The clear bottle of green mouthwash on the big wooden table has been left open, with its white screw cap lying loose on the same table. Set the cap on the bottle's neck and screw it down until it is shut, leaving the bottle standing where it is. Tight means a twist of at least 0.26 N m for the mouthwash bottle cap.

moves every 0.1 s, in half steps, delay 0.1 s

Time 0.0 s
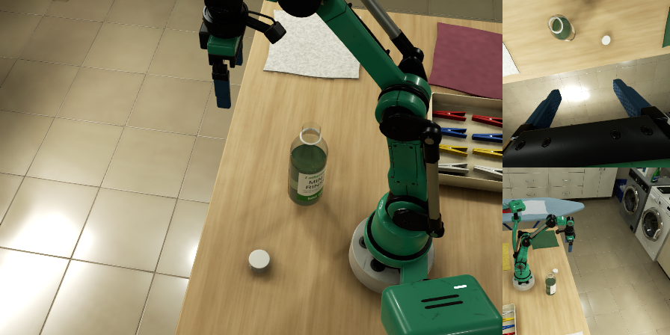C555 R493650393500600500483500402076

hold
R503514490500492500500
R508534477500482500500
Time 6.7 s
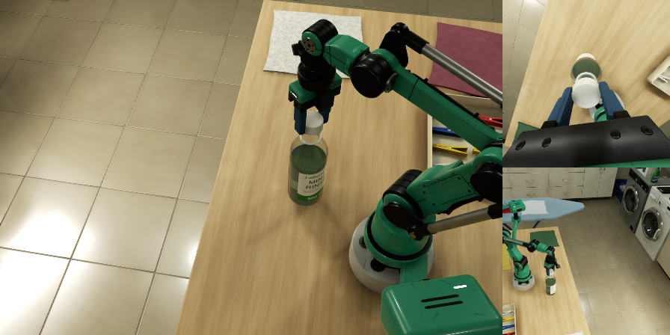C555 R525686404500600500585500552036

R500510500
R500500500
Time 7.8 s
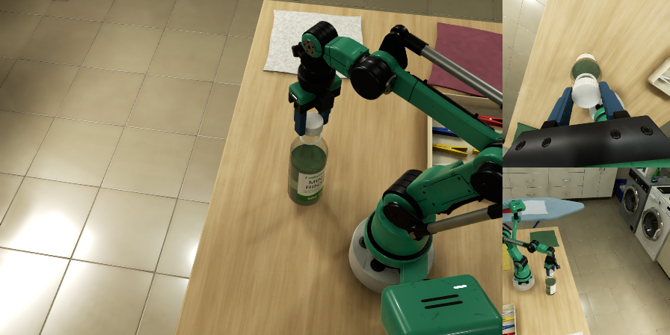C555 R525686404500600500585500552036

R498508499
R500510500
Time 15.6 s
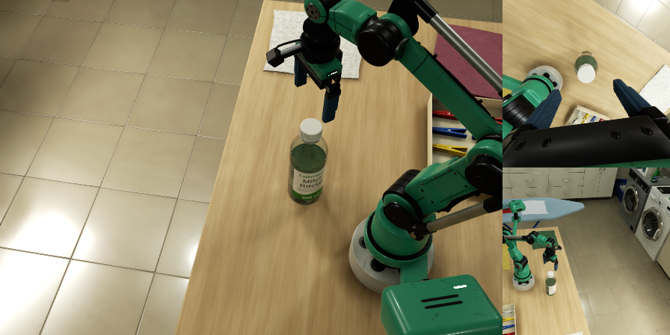C555 R525671404500600501454499589076

hold
hold
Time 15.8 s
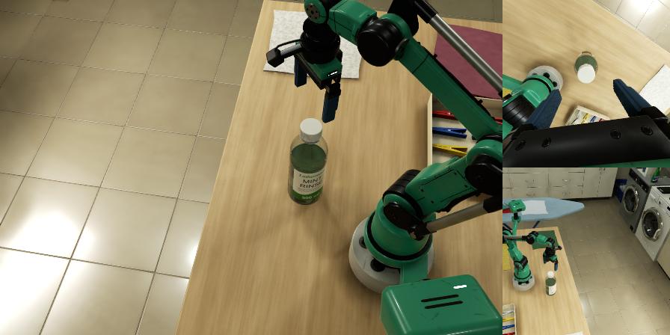C555 R525671404500600501454499589076

hold
hold
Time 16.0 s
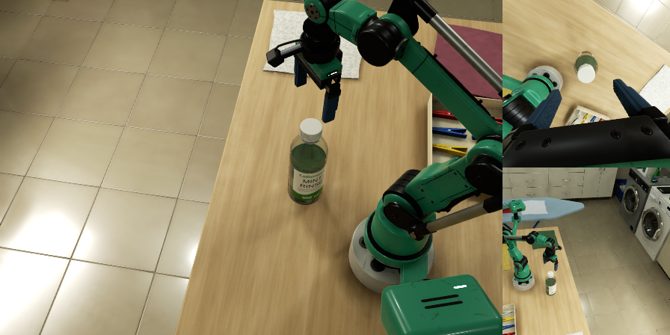C555 R525671404500600501454499589076

hold
hold
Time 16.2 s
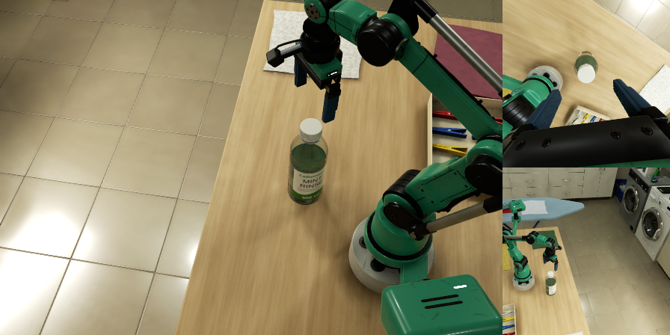C555 R525671404500600501454499589076

done
